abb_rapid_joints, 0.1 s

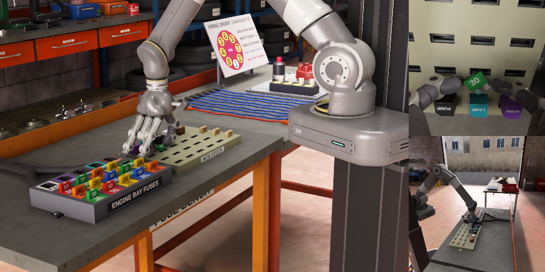R joints 67 39 -1 104 -10 44 -102, 265 -504 6, 0 0 -100, 93 38 0, 45, tips 0 -35 158, 30 124 157, 0 33 160, -30 122 159. Torso joints 773. Base. Camera 1146 989 563, -55 -79 -29, -82 58 -2
MoveAbsJ [66.9,38.7,-1.2,103.6,-10.1,44.2,-102.5], vmax, fine, tool0;
g_MoveTo 44.8;
Set_thumb [0.0,-35.1,157.8];
Set_index [30.3,124.4,157.1];
Set_middle [0.0,33.0,160.1];
Set_ring [-30.3,122.2,159.2];
Set_torso [773.1];
Set_base [0.0,0.0,0.0];

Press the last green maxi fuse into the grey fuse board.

MoveAbsJ [67.0,38.8,-1.1,103.8,-9.9,43.5,-102.4], vmax, fine, tool0;
g_MoveTo 45.3;
Set_thumb [0.0,-35.9,158.4];
Set_index [30.3,124.5,157.0];
Set_middle [0.0,33.8,159.7];
Set_ring [-30.3,125.7,155.9];
